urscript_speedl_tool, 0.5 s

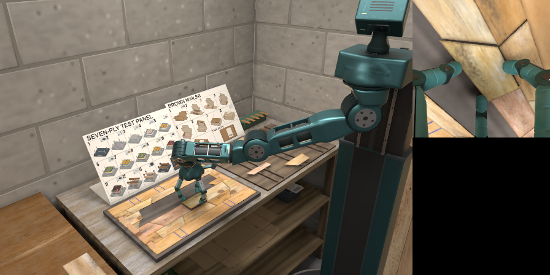R -75 825 1169, 4 100 -3, -32 -2 -95, 64, tips 0 -39 152, 37 21 152, -34 20 152. Base. Camera 867, -1 44 90, 100 3 0

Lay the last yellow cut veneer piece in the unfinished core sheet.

speedl(in_tool([0.000, 0.000, 0.007, 0.00, 0.00, 0.00]), a=5)
rq_move(170)
set_thumb([0.000, -0.004, 0.003])
set_index([0.005, 0.002, 0.002])
set_middle([-0.003, 0.003, 0.002])
set_base([0.000, 0.000, 0.000])
